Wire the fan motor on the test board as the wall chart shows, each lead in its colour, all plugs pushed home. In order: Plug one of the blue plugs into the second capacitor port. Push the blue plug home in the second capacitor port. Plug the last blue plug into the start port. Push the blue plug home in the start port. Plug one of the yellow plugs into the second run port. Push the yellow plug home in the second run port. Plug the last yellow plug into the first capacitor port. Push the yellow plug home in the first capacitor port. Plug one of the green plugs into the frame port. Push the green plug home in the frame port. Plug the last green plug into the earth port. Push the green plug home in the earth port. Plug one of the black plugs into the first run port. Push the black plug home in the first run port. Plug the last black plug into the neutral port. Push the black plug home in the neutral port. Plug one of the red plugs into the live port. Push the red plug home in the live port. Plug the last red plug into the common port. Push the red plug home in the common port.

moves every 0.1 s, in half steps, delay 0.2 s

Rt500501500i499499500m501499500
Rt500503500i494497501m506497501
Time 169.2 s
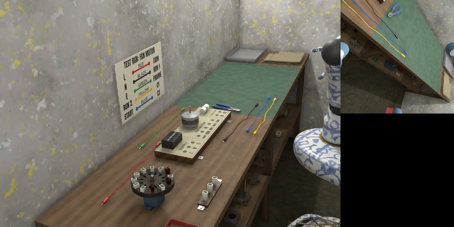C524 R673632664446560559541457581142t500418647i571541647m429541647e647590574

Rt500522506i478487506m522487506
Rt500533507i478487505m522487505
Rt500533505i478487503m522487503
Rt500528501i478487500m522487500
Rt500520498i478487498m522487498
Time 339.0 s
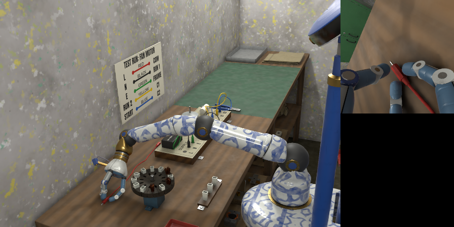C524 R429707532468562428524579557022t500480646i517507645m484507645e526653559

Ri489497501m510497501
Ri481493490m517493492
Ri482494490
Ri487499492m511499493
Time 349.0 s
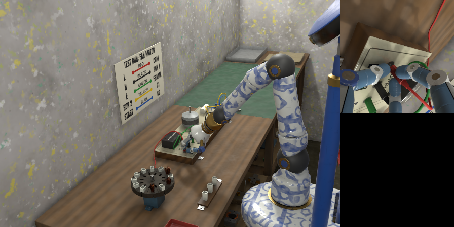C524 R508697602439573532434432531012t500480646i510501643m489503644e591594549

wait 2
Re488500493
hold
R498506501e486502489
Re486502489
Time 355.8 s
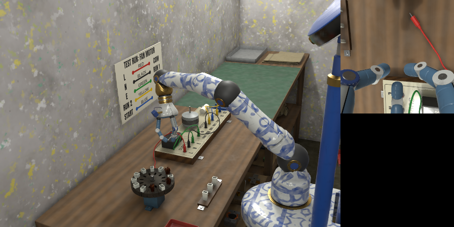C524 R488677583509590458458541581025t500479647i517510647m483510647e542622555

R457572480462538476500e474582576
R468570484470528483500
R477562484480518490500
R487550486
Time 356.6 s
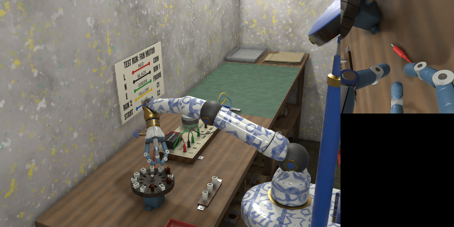C524 R476698576509572431491569571025t500479647i517510647m483510647e534643570

hold
R495504489498498501500
R492510477497494499500
R490522460496492500500
R491530453496490500500
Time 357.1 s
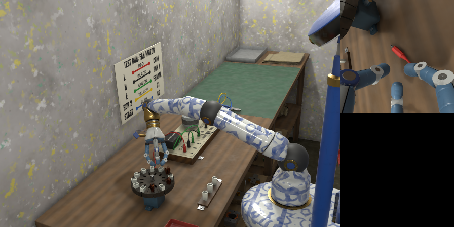C524 R476698574509571431490570571025t500479647i517510647m483510647e533644569

R494534459
R498532472497498499500
R504522485
R505516491500500500500
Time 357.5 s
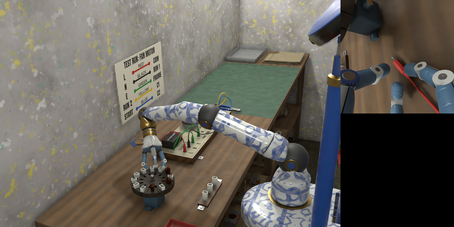C524 R474705566513570430487572569025t500479647i517510647m483510647e531645565

R503508496
hold
Ri501504501m498503501
hold
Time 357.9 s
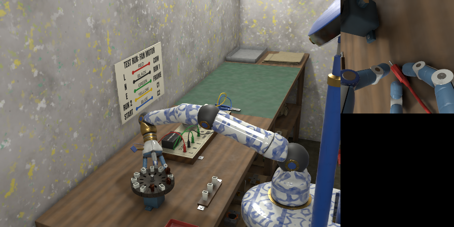C524 R475707564513569429487572568022t500479647i517507646m483508646e531645565

Ri490497501m510496501
Ri482492491m518492492
Ri484493491m516493491
Ri488498493m512498493
Ri489502496m510501496
R500500500
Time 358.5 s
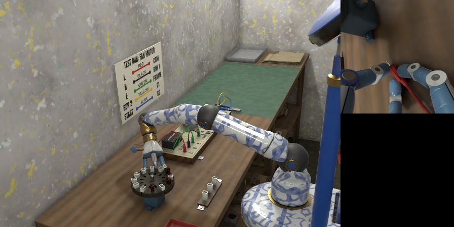C524 R475708564514569429487572568013t500479647i512501644m489502644e531645564

hold
hold
hold
hold
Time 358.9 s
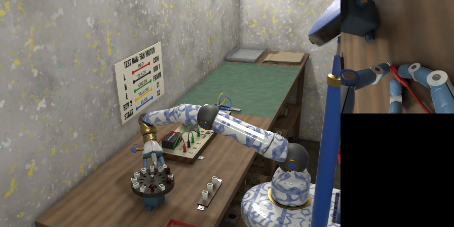C524 R475708564514569429487572568014t500480647i512504645m488504645e531645564

Ri480492487m519492487
hold
Ri481494488m519493488
Ri482498490m518498490
Ri482499491m518499491
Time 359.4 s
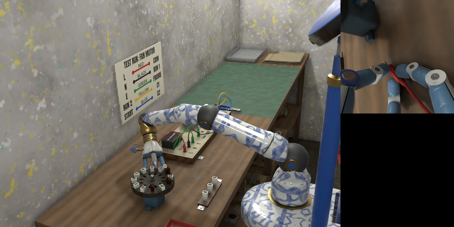C524 R475708564513569429487572568013t500479647i511499643m489500643e531645564

hold
hold
hold
hold
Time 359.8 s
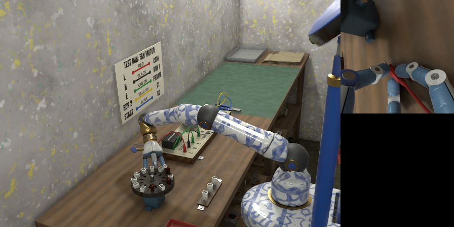C524 R475708564513569429487572568013t500479647i511500644m489500643e531645564

R500476500
R503448501504498503500
R512412506514492511500
R522390509524486518500
R540382514532482525500
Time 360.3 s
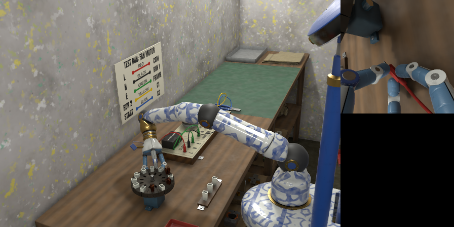C524 R475701565513571431485570570013t500479647i511500644m489500643e533638562

R558390524535480528500
R577406537538478529500
R588424551541478530500
R593442566541478530500e610414457
